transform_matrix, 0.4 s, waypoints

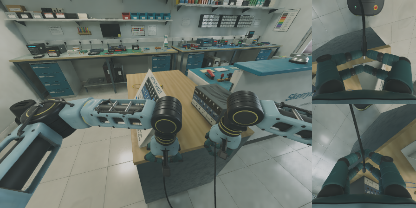R 370 -220 971, 9 -5 -99, 50 87 0, 0, tips 18 -3 132, 19 7 132, -19 9 131, -19 -9 131. L 333 -20 969, 5 0 -100, 0 100 0, 5, tips 19 11 108, 19 -11 108, -19 -6 107, -19 6 107. Base. Camera 140 1 1357, 80 2 -60, 2 -100 0
right matrix: -0.862 0.498 0.094 0.370 0.495 0.867 -0.053 -0.220 -0.107 0.001 -0.994 0.971; gripper: 0.000; thumb: 0.018 -0.003 0.132; index: 0.019 0.007 0.132; middle: -0.019 0.009 0.131; ring: -0.019 -0.009 0.131
left matrix: -0.999 0.000 0.052 0.333 0.000 1.000 0.004 -0.020 -0.052 0.004 -0.999 0.969; gripper: 0.005; thumb: 0.019 0.011 0.108; index: 0.019 -0.011 0.108; middle: -0.019 -0.006 0.107; ring: -0.019 0.006 0.107
base: 0.000 0.000 0.000

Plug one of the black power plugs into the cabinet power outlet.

right matrix: -0.862 0.498 0.093 0.370 0.495 0.867 -0.052 -0.220 -0.107 0.001 -0.994 0.971; thumb: 0.018 0.015 0.122; index: 0.019 -0.020 0.116; middle: -0.019 -0.014 0.118; ring: -0.019 0.014 0.118
left gripper: 0.000; thumb: 0.019 0.008 0.106; index: 0.019 -0.006 0.105; middle: -0.019 -0.003 0.105; ring: -0.019 0.003 0.105
base: 0.002 -0.009 0.014
